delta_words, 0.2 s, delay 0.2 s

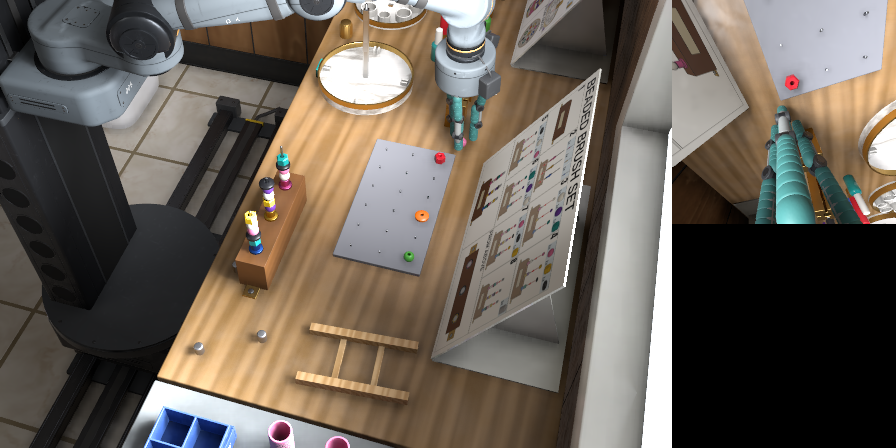R 208 1096 1074, 7 100 -1, -99 7 -12, 26. Base. Camera 1122, -2 78 62, 100 2 0

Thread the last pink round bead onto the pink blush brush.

R down 9
